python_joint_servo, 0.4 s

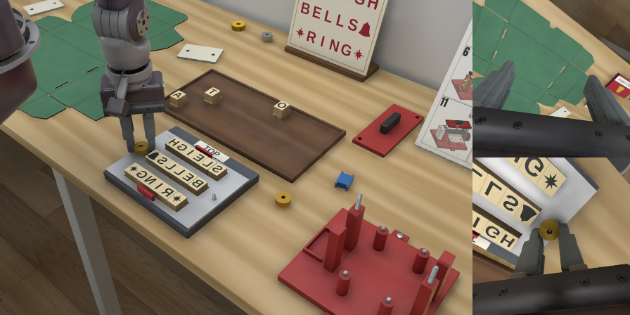R joints 2 48 42 100 -1 -10 -27, 321 -199 835, -1 0 -100, -43 90 1, 23. L joints 1 20 36 86 0 37 -1, 459 198 1052, 0 0 -100, 0 100 0, 94. Torso joints 838. Base. Camera -277 -563 1396, 71 23 -66, 30 -95 -1
right.servo_j([0.039, 0.838, 0.740, 1.751, -0.015, -0.181, -0.468])
right.gripper.move(0.023)
left.servo_j([0.025, 0.345, 0.635, 1.508, -0.001, 0.654, -0.024])
left.gripper.move(0.094)
torso.move(0.838)
base.move(0.000, 0.000, 0.000)

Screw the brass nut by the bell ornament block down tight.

right.servo_j([0.031, 0.831, 0.751, 1.745, -0.013, -0.178, -0.770])
right.gripper.move(0.038)
